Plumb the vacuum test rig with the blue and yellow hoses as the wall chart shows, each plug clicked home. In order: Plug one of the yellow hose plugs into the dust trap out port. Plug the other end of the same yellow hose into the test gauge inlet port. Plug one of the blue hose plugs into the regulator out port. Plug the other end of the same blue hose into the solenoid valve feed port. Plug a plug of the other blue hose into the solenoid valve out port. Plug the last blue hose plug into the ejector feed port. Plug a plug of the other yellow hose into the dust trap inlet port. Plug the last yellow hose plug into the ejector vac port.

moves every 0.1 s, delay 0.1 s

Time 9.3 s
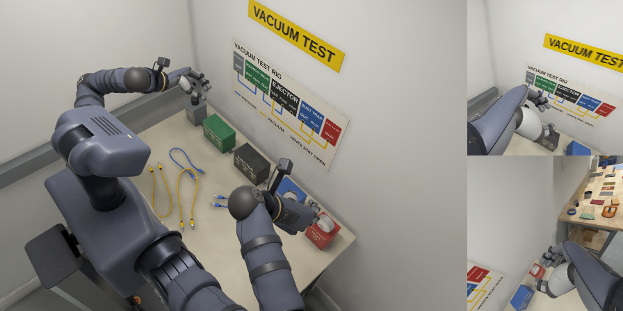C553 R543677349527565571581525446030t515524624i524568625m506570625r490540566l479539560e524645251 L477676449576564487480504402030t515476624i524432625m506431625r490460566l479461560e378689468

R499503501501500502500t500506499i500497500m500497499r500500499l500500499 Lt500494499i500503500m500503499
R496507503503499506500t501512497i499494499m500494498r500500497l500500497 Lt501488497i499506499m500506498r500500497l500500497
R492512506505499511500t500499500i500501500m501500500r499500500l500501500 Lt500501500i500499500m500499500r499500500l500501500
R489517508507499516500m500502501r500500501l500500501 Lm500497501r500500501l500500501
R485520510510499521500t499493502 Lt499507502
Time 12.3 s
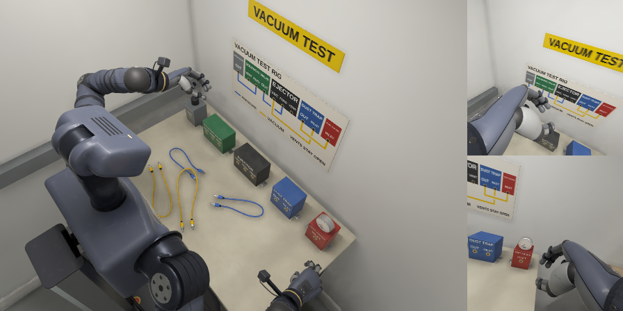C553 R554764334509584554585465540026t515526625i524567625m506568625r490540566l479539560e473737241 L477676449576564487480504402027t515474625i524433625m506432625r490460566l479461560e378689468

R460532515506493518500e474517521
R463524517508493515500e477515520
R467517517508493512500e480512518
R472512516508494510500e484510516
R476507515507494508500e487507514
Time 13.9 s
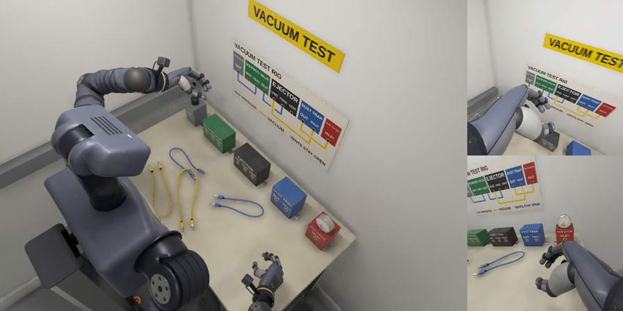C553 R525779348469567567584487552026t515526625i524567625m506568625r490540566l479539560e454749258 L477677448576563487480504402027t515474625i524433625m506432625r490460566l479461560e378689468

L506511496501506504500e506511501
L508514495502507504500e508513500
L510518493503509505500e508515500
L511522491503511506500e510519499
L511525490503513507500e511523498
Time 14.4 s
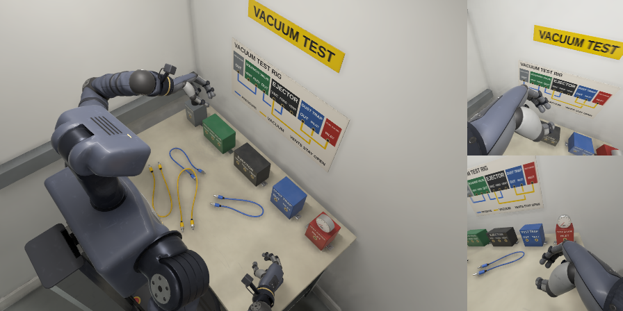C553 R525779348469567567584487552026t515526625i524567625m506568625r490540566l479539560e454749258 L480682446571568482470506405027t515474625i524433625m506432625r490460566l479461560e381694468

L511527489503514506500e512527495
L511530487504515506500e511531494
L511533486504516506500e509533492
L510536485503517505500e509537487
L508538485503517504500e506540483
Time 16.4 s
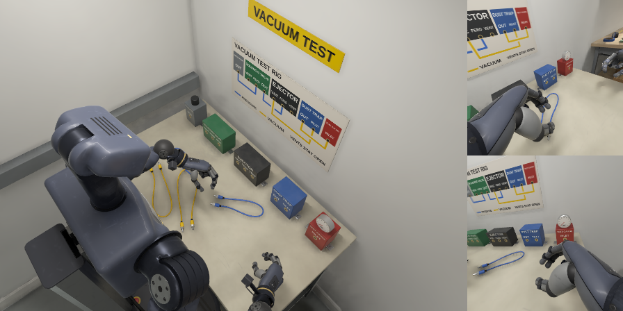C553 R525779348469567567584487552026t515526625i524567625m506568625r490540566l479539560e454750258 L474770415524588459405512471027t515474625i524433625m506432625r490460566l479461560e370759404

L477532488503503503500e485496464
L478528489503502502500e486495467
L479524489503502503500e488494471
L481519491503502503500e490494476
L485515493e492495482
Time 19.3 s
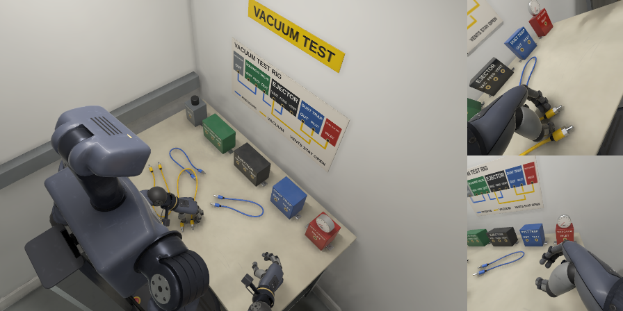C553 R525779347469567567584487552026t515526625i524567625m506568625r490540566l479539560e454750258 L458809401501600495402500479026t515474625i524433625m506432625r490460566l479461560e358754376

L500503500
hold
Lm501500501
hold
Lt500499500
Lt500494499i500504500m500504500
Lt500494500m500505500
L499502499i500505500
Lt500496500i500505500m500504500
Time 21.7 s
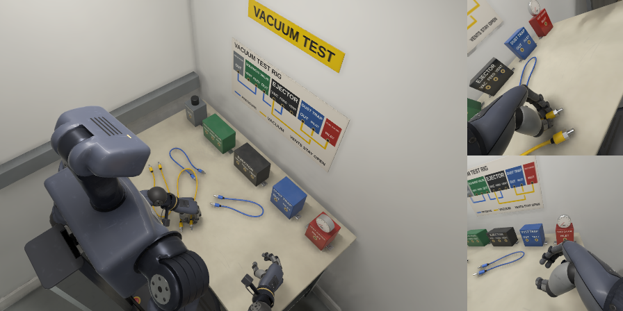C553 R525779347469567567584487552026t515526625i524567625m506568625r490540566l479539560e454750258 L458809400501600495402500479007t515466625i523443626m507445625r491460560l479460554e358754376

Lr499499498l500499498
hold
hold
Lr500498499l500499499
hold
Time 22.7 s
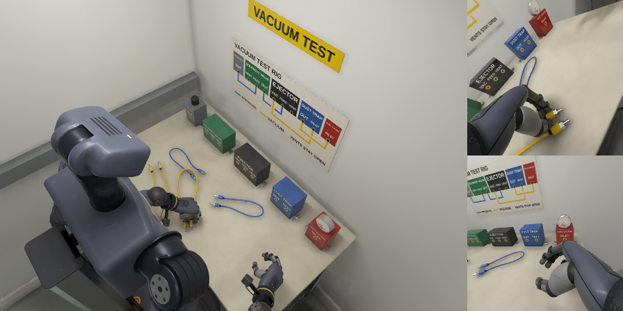C553 R525779347469567567584487552026t515526625i524567625m506568625r490540566l479539560e454750258 L458809400501600495402500479008t515466625i523443626m507445625r490458556l478458551e358754376

L500494500
L501485500500499500500
L503481501498494498500e499499498
L503482501495489497500e497498499
L504483501493485496500e497498501
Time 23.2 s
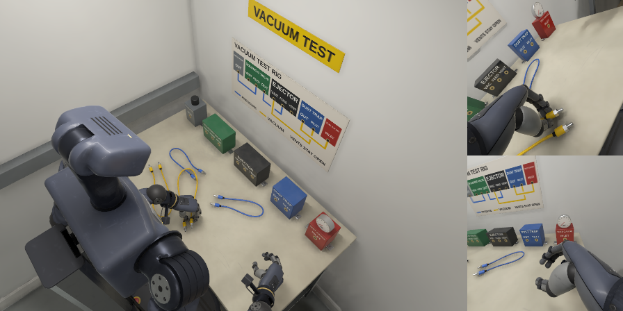C553 R525779348469567567584487552026t515526625i524567625m506568625r490540566l479539560e454750258 L459804401503600494403501475007t515466625i523443626m507445625r490458556l478458551e358754375

L506484501492484496500e499500502
L508484501492484496500e502502502
L511483501492483497500e506504502
L514484500491483497500e510506503
L516485500491484498500e514508504
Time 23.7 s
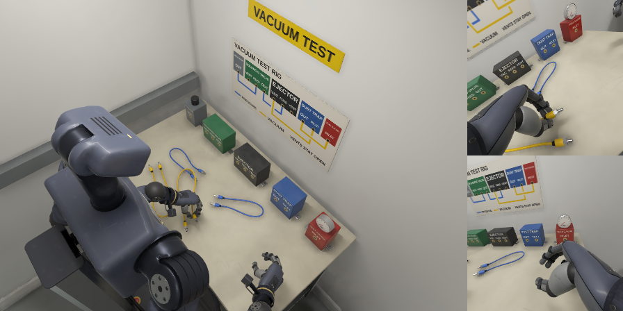C553 R525779348469567567584487552026t515526625i524567625m506568625r490540566l479539560e454750258 L463795401513597482415502448007t514466625i523443626m507445625r490458556l478458551e358754376

L517487501491484499500e518509506
L519488501491483499500e520510507
L520490501490484499500e523511508
L520492501490484500500e525511510
L521493500490484501500e527510512
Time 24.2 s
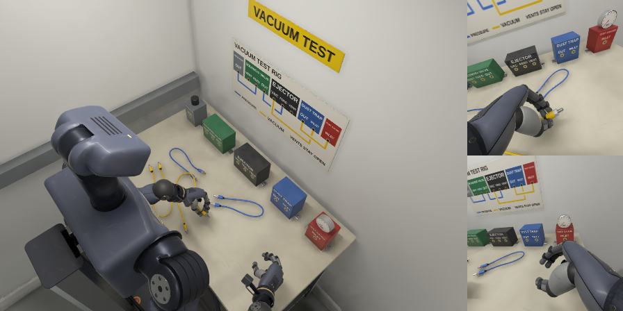C553 R525779348469567567584487552026t515526625i524567625m506568625r490540566l479539560e454750258 L473788400523593471435492424007t514466625i523443626m507445625r490458556l478458551e368759379

L522495500490484501500e529509512
L523496501490484502500e530508513
L523497501489485502500e531507515
L523498501489485502500e531505516
L523500501489485503500e531504516
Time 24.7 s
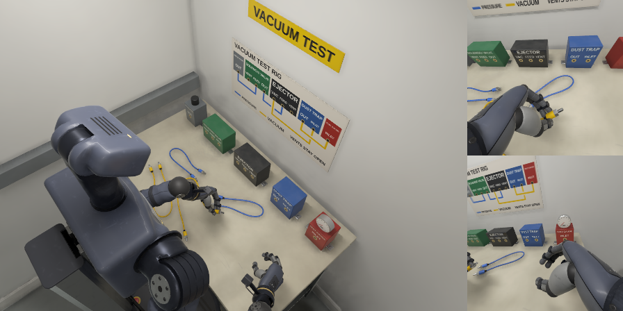C553 R525779347469567567584487552026t515526625i524567625m506568625r490540566l479539560e454749258 L485785400531587461460475412007t514466625i523443626m507445625r490458556l478458551e384764386

L523501501490485504500e532502516
L523501501489485504500e532501517
L523502500489485504500e531499517
L523504501489485505500e531497517
L523504501489486505500e531495516
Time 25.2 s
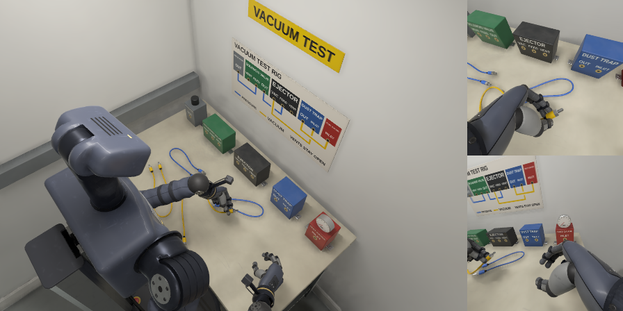C553 R525779348469567567584487552026t515526625i524567625m506568625r490540566l479539560e454750258 L498785400538580454489455411007t514466625i523443626m507445625r490458556l478458551e401765395

L523505502489486505500e530494516
L523506502489486506500e529492516
L522507501489486506500e528491516
L521508501489487506500e526490516
L519509502489487507500e525489516
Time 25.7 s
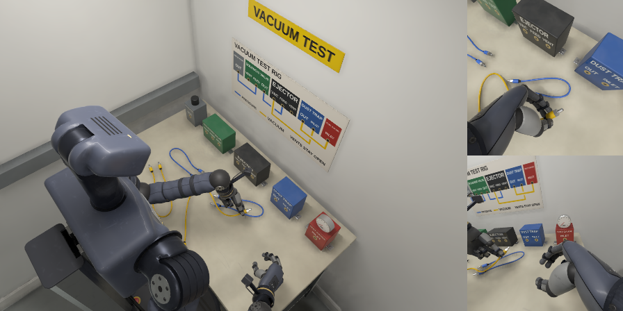C553 R525779348469567567584487552026t515526625i524567625m506568625r490540566l479539560e454749258 L511788401543575449517438423007t514466625i523443626m507445625r490458556l478458551e417761404

L517509503489486507500e523489515
L514509503488487508500e520489515
L512509502488487508500e518488515
L509507502490488507500e515488513
L505504502494493504500e509493508
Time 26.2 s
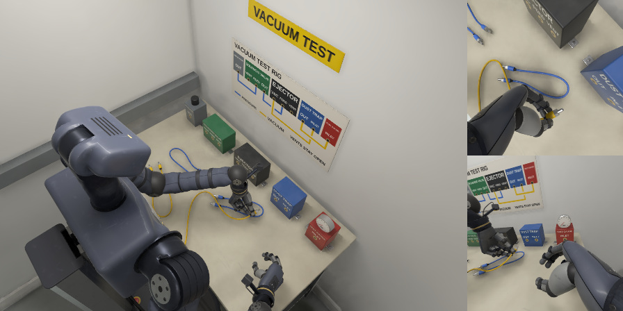C553 R525779348469567567584487552026t515526625i524567625m506568625r490540566l479539560e454750258 L520793401546569445543428446007t514466625i523443626m507445625r490458556l478458551e429755412

Le503498503
hold
L500500500500500500500
hold
L500500500
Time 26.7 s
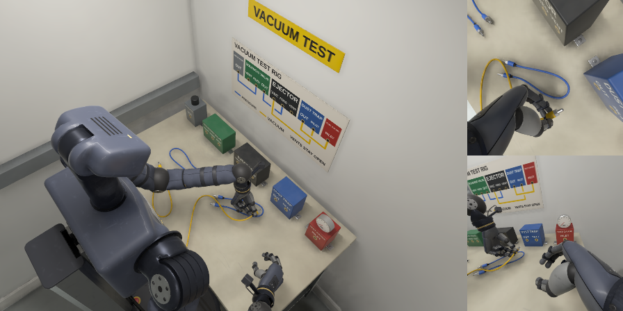C553 R525779347469567567584487552026t515526625i524567625m506568625r490540566l479539560e454750258 L521795402547568444549427453007t514466625i523443626m507445625r490458556l478458551e432753414

hold
hold
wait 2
L512504510501499499500e509491511
L524508520502498499500e519484515
L529510525501498499500e524482510
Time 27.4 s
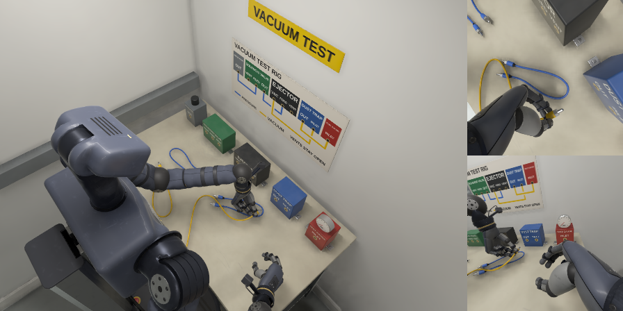C553 R525779347469567567584487552026t515526625i524567625m506568625r490540566l479539560e454750258 L523795403548568445549427452007t514466625i523443626m507445625r490458556l478458551e433752415

L528510523501498498500e523482508
L521505518e519482510
L514501512e514484510
L509499508e510488508
L506499506e507491506
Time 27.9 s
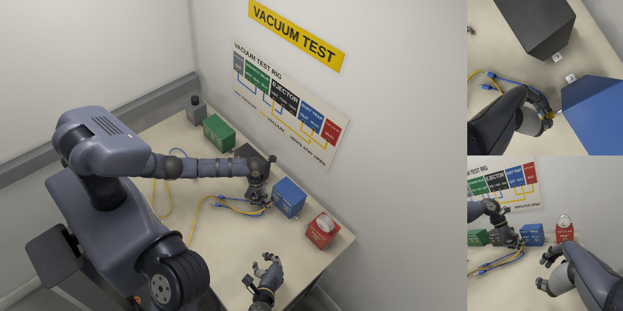C553 R525779347469567567584487552026t515526625i524567625m506568625r490540566l479539560e454749258 L536799414550568447549427452007t514466625i523443626m507445625r490458556l478458551e444742421

L505500505e506493504
L505500504500499500500e506493504
L504499503e506493504
L505498504500499500500e506492504
L506498505e507492503
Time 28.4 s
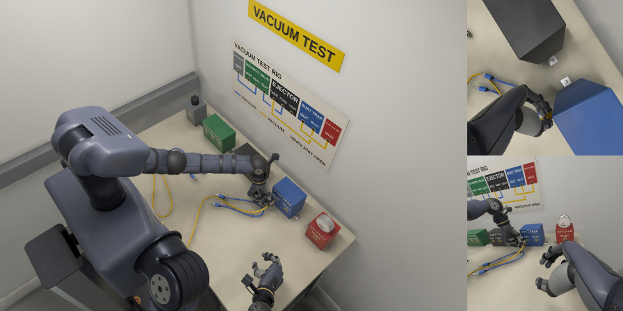C553 R525779347469567567584487552026t515526625i524567625m506568625r490540566l479539560e454749258 L538799416550569447550427453007t513466625i523443626m507445625r490458556l478458551e447738423

L507498506500500500500e508492503
L507499505e508492502
L508498506500499500500e507492502
L509497506e507491502
L509497507e507491502
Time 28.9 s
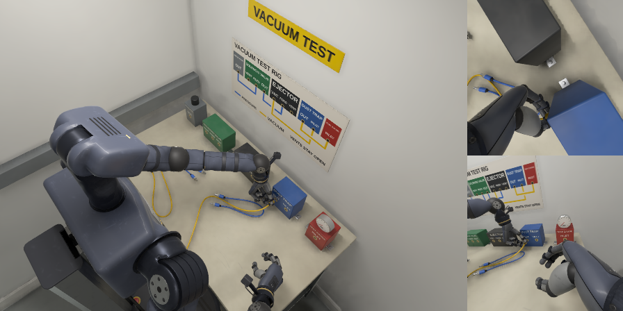C553 R525779347469567567584487552026t515526625i524567625m506568625r490540566l479539560e454750258 L540799417549569447551428454007t512466625i523443626m507444625r490458556l478458551e450734425

L510497508e507490502
L510497508e507491502
L508497506
hold
hold
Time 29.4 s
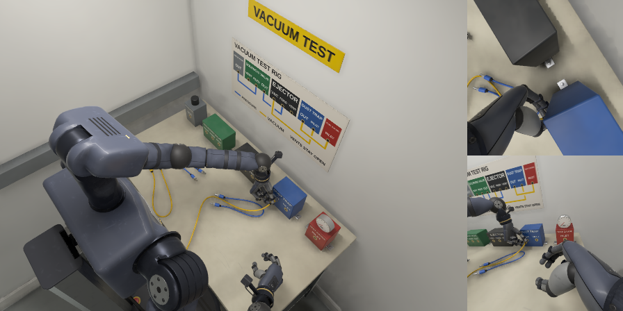C553 R524779347469567567584487552026t515526625i524567625m506568625r490540566l479539560e454749258 L541799418549569447552428454007t511465625i523443626m507444625r490458556l478458551e452731425

hold
L504498503500499499500
L500499500500500500500
L498500499
L497500498
hold
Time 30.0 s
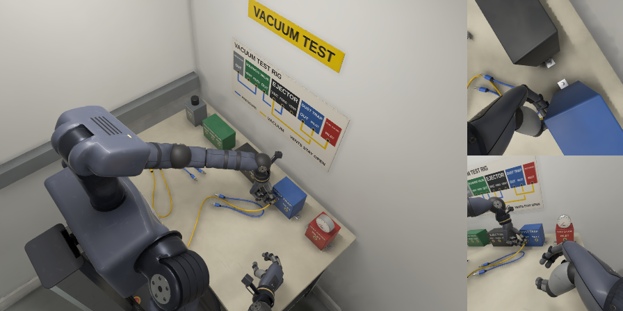C553 R525779348469567567584487552026t515526625i524567625m506568625r490540566l479539560e454749258 L541799418549569447552428454007t512465625i523443626m507444625r490458556l478458551e451732426

hold
L498499498500500500500
hold
hold
L498500499r500499500
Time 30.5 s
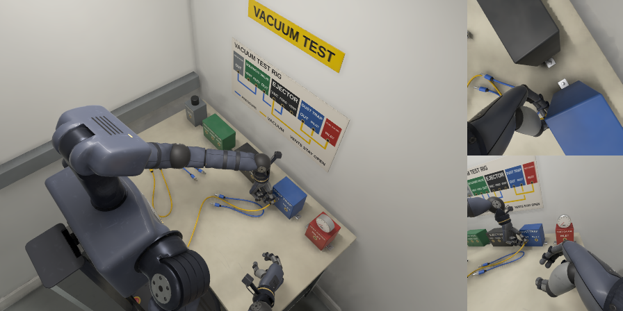C553 R525779348469567567584487552026t515526625i524567625m506568625r490540566l479539560e454749258 L540799418549569447552428454007t513465625i523443626m507444625r490458556l478458551e450733426

L499500499t503481493i499509496m499507496r500500502l500501501
Lt502496498i500498499m499497499r500501504l501503503
Lt502507499i500491499m500490500r500501506l501502507
Lt502509500i500491500m500489501r500501504
Lt501509500i500492500m500491501l500500504
Lt500504500i500497500m499497500r500500502
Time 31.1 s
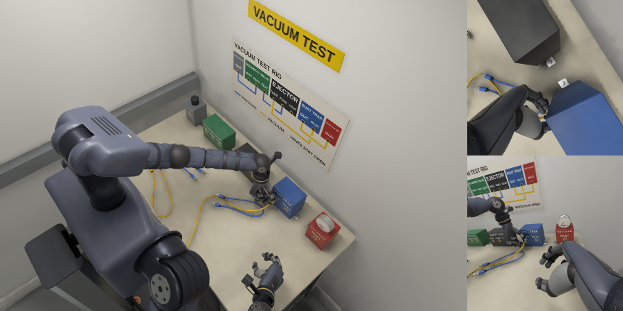C553 R525779347469567567584487552026t515526625i524567625m506568625r490540566l479539560e454749258 L540799417549569447552428454020t515470624i524435625m507435625r490459562l479461557e451733426

Lr500500502l500500502
Lm500501500r500500502
Lr500500502
L499499501
L494493504r500501501
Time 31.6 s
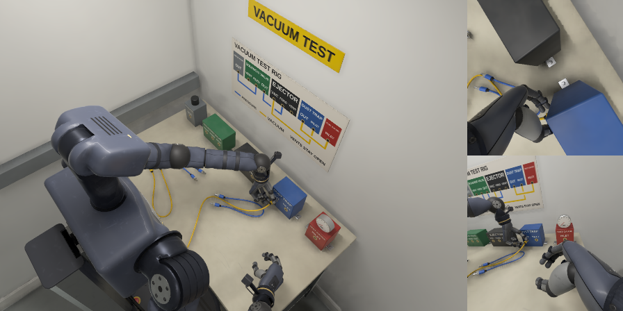C553 R525779347469567567584487552026t515526625i524567625m506568625r490540566l479539560e454749258 L540799417549569447552428454027t515474624i524432625m506432625r490459565l479461560e450733426

L488486505r500501501
L481481503500503500500
L476478497500507500500
L473477489500510501500
L472477483500512501500e480502517
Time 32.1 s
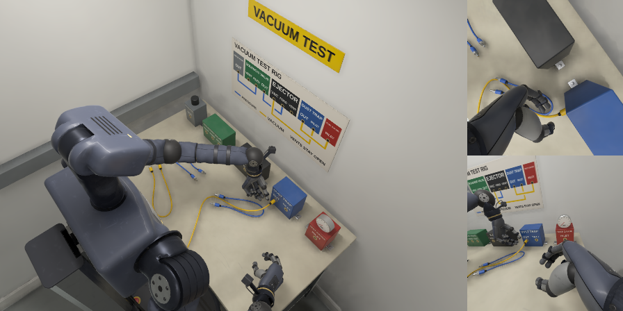C553 R525779348469567567584487552026t515526625i524567625m506568625r490540566l479539560e454749258 L531790418546569444549428450027t515474624i524432625m506433625r490460566l479461560e442735433

L473479480500513500500e482501515
L476483481499512500500
L485490488499508500500
hold
hold
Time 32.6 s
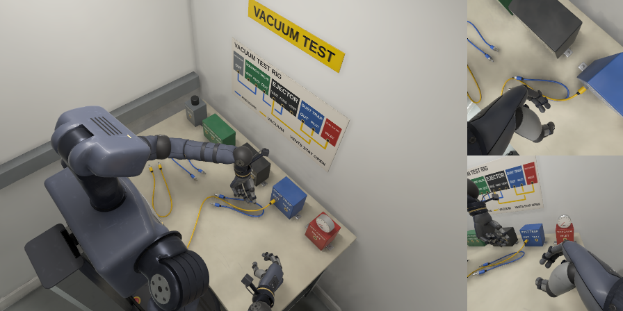C553 R525779348469567567584487552026t515526625i524567625m506568625r490540566l479539560e454750258 L519781409535569437539428442027t515474624i524432625m506433625r490460566l479461560e434736440

hold
hold
hold
hold
L499500499499501500500
L499502496498503499500
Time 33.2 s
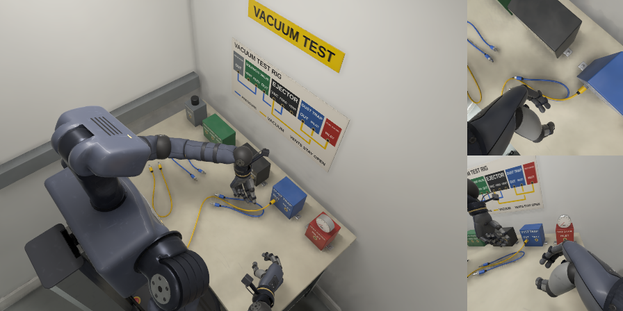C553 R525779348469567567584487552026t515526625i524567625m506568625r490540566l479539560e454750258 L519781409534569437539428442027t515474624i524432625m506433625r490460566l479461560e434736440

L497504493498505498500
L496504489497508498500e495507496
L495505486496510497500e494509494
L493506484495511496500e492511493
L492506482494513495500e489512492
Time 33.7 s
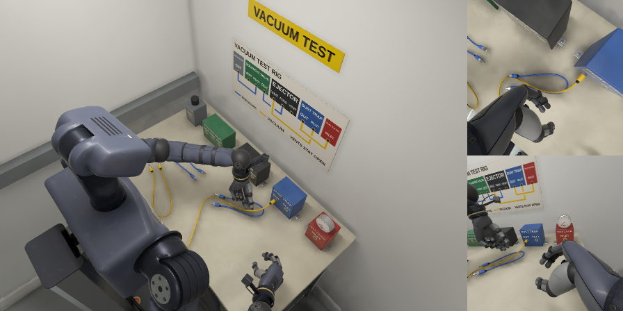C553 R525779348469567567584487552026t515526625i524567625m506568625r490540566l479539560e454750258 L517783403528564428528423442027t515474624i524432625m506433625r490460566l479461560e432739438

L490507479493515493500e488513491
L489507477493516492500e486514490
L487507476492517491500e485515489
L486506474492518489500e484516488
L485506473492519487500e481517486
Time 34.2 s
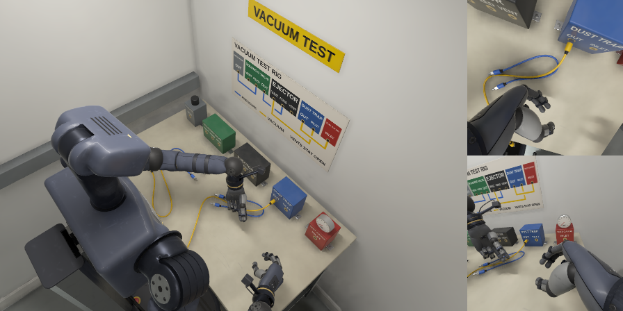C553 R525779348469567567584487552026t515526625i524567625m506568625r490540566l479539560e454749258 L510787391513550414499414449027t515474624i524432625m506433625r490460566l479461560e425746433

L483505473492519486500e480517484
L482504474492520484500e478516483
L481504474492520482500e476516482
L479504475493519481500e475515480
L478503476494518479500e473514479
